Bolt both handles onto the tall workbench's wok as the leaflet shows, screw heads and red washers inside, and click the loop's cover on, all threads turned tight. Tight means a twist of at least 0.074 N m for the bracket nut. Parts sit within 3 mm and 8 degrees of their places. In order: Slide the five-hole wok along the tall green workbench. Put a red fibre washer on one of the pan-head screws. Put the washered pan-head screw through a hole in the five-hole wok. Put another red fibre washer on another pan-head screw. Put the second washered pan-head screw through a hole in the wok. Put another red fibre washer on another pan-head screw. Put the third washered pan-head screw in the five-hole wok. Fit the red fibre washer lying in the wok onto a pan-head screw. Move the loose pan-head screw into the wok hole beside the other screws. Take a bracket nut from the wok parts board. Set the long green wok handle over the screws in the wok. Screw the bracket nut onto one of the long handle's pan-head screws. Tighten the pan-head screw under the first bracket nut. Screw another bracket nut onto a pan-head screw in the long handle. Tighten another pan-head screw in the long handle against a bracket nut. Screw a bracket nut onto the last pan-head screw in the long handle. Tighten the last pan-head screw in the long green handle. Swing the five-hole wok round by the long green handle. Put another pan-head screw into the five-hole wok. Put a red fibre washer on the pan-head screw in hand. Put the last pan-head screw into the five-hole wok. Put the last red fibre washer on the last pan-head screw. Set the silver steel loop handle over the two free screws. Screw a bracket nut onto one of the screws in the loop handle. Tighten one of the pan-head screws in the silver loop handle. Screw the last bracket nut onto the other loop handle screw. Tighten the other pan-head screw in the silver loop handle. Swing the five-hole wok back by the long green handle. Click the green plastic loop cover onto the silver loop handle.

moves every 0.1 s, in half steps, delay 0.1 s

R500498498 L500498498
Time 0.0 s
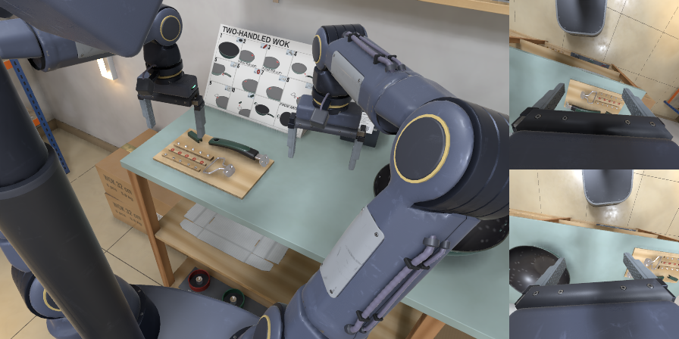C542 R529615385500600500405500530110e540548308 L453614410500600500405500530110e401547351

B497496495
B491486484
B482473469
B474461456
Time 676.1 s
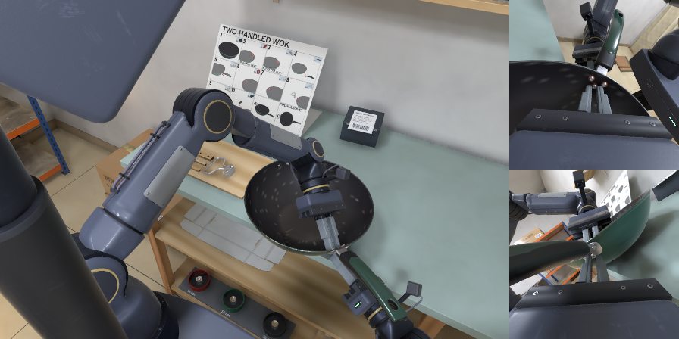C542 R542670367449489586569554548007e596621266 L542669370524554419419465453009e472590389

L502502489500500500495
hold
hold
hold
R493494507507504484500 L502504489507508481500
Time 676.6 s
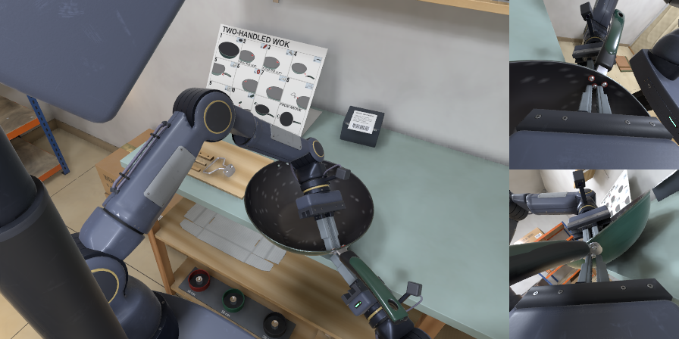C542 R542670367449489586569554548007e596621266 L542669370524554419419465453008e472590389

R494494509511510472500 L504504491516516463500
R494494509514514463500 L504504491520518452500
R493494507514514465500 L504504489518518454500
R491494508510508478500 L502504489511512472500
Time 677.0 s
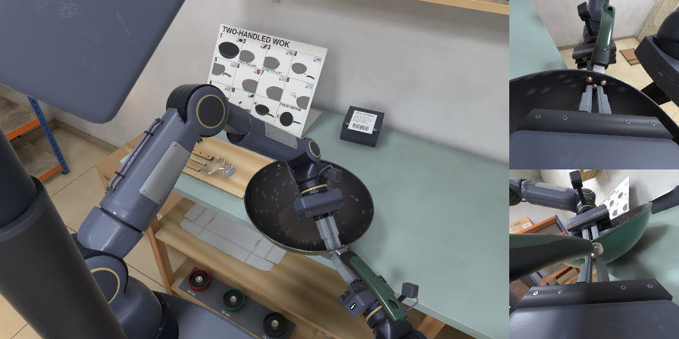C542 R542670367454492589581536545007e596623263 L542669370530555422409491458008e469588390

R491494506505502493500
R491494506496494513500 L502504489502502498500
R491494506491488528500
R489492506488484535500
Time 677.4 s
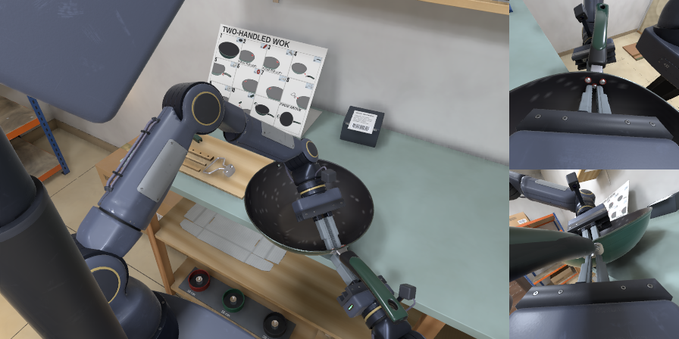C542 R542670367454492589582536545007e596624261 L542669370532555423407500462008e467588391

R489492506488486535500
R491494506492490522500
R491494506497496507500 L500504490501502496500
R493494507506504489500 L502504489509508480500
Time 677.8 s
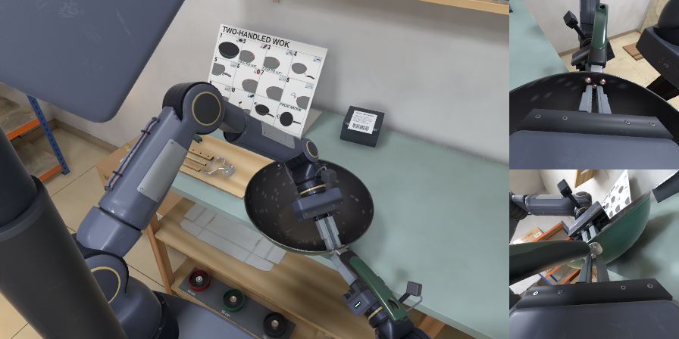C542 R542670367449489585570553548007e596621266 L542669370532555423407500462008e467588391

R493494507511510474500e498520478 L504504489514514465500
R493496507514514465500e497526472 L504502489518518454500
R493496507512512465500e496524476 L504502489519518456500
R493494507508508478500e498518486 L502502489513512471500
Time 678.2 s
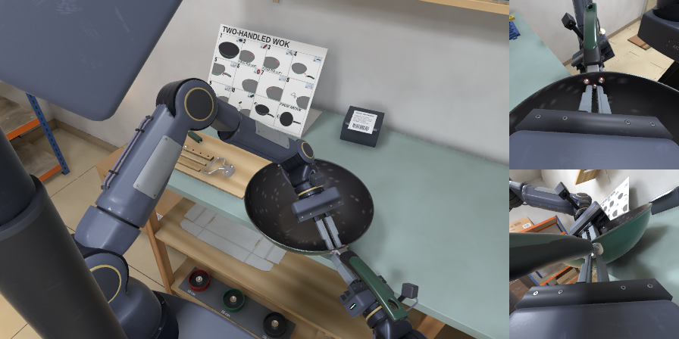C542 R542670367454492589581536545007e596624262 L543669370538554425408526472008e464588393

R491494508505502493500e501510504 L502504489506506487500
R491494506498494513500e504496520
R489494506490488526500
R489494506488486535500
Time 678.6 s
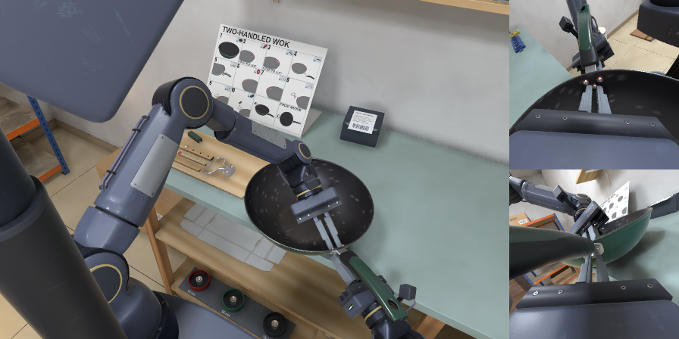C542 R542670367454491589582535546007e596625261 L543669370540554426409535477008e461588394

R489492506488486535500
R491492506492490522500
hold
hold
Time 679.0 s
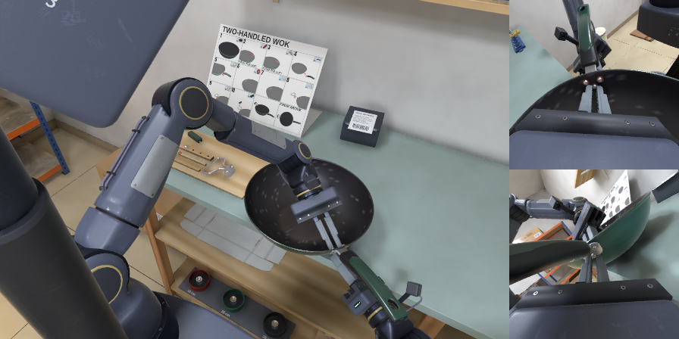C542 R542670367450489586570553548007e596622266 L543669370540554426409535477008e461588394

R491494506500498502500
hold
hold
R492496503 L500504488500502500510
R494496499 L500504490497498507506
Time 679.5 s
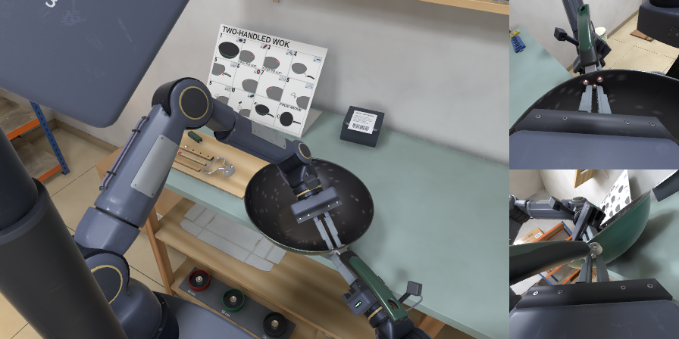C542 R542670367449489585569554548007e596622266 L543669370540554426409535477008e461588394

R496496499 L497502494486486537500
L492500499472472570500
L490496502465464590491
R496498501 L490496500465464588500
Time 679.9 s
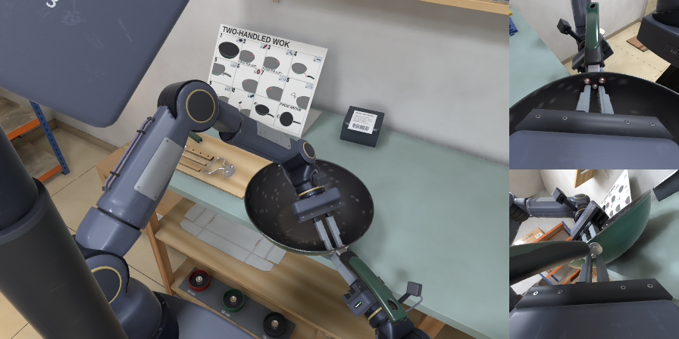C542 R542670367449489585569554548007e596622266 L542669370534555424407510466014e465588392

L493496497478478557500
L496498499492492522500
L498500498499498504500
hold
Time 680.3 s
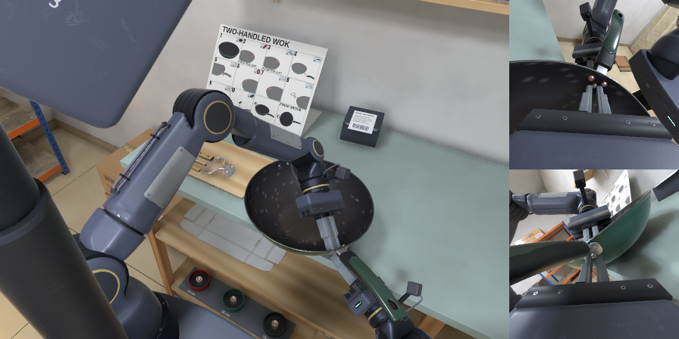C542 R542670367449489585569554548007e596622266 L541669370524554419419465453008e472590389

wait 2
L497500496
R494496503 L501502492
R493494507 L502502487
hold
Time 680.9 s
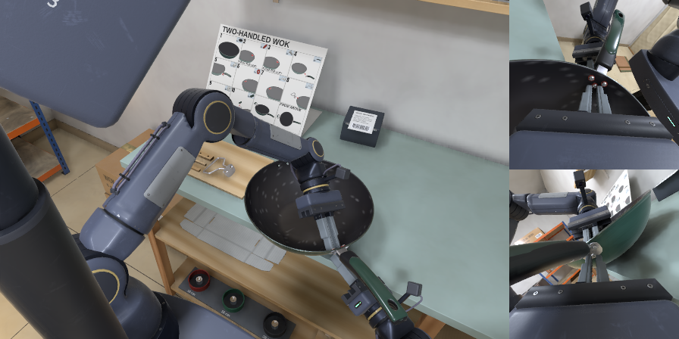C542 R542670367449489585569554548007e596622266 L541669370524554419419465453009e472590389

L502504489500500500495
L500502490500500500495
hold
hold
hold
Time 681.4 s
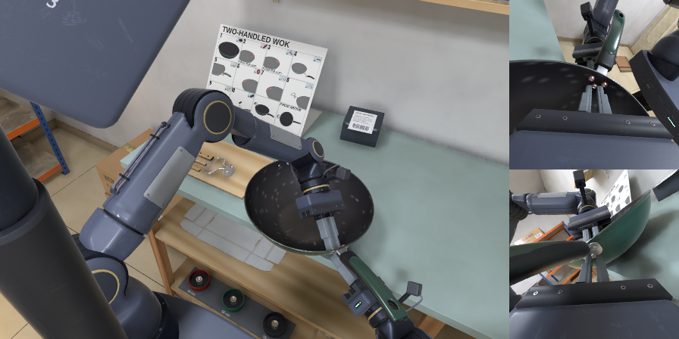C542 R542670367449489585569554548007e596622266 L542669370524554419419465452009e472590388

hold
R493494507505506485500 L502504489504506487500
R494496509511512472500 L502504489508510476500
R494496509516514465500 L502504489511512472500
R493496507514512465500 L502504489513512471500
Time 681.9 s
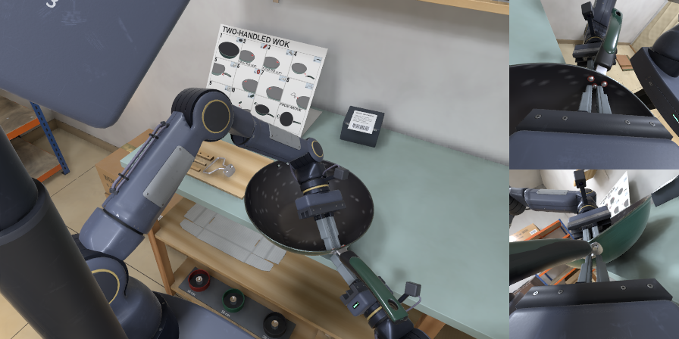C542 R542670367452491587576546547007e596622264 L542669370526554420416472454008e471590389

R493494507508508476500 L504504489513512471500
R493494507503502491500 L504504489511512470500
R491494506498494513500 L504504489512514467500
R491494506493488528500 L504504489514514467500
